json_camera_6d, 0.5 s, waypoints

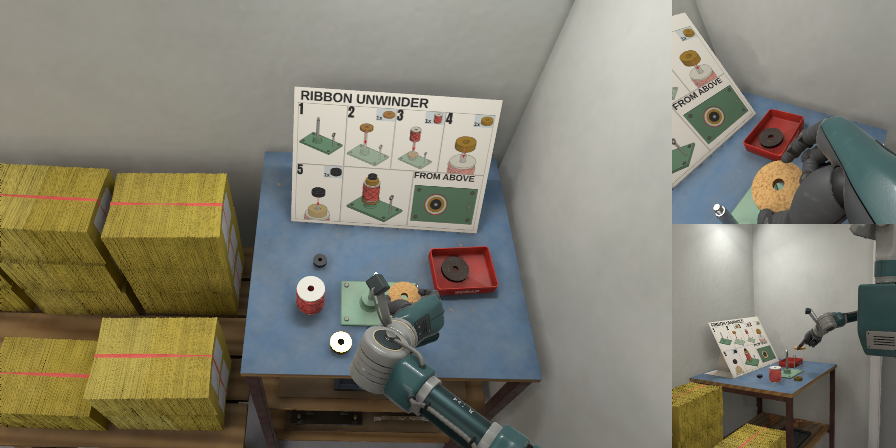R 126 131 955, -18 -14 97, 97 -18 15, 34, tips 16 12 125, 15 79 125, 6 44 65, -10 41 59, -21 40 53. Base. Camera 1821, 4 -56 -83
{"arm": {"position": [0.126, 0.131, 0.955], "rotation": [-0.149, -0.974, -0.172, 0.972, -0.176, 0.154], "gripper": 0.034, "thumb": [0.016, 0.012, 0.125], "index": [0.015, 0.079, 0.125], "middle": [0.006, 0.044, 0.065], "ring": [-0.010, 0.041, 0.059], "little": [-0.021, 0.040, 0.053]}, "base": [0.000, 0.000, 0.000]}

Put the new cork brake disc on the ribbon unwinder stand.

{"arm": {"position": [0.090, 0.124, 0.940], "rotation": [-0.149, -0.974, -0.172, 0.972, -0.176, 0.157], "gripper": 0.019, "thumb": [0.016, 0.020, 0.124], "index": [0.015, 0.073, 0.125], "middle": [0.006, 0.044, 0.065], "ring": [-0.010, 0.042, 0.058], "little": [-0.021, 0.040, 0.053]}, "base": [0.000, 0.000, 0.000]}
